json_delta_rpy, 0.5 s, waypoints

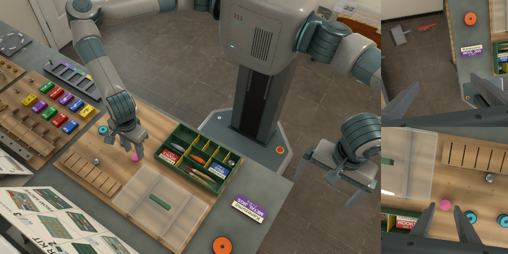R 614 -160 62, 0 0 -100, 2 -100 0, 47. L 493 422 259, 0 0 -100, 0 -100 0, 128. Base. Camera 975 352 1053, -46 -34 -82, -57 82 -1

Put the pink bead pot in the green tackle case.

{"right": {"position": {"x": 1.4, "y": -1.5, "z": -27.1}, "rotation": {"roll": 0.1, "pitch": 0.0, "yaw": -0.2}}, "left": {"position": {"x": 0.2, "y": 0.1, "z": -0.2}}, "base": {"forward": -0.1, "left": -0.3, "turn_left": 0.0}}
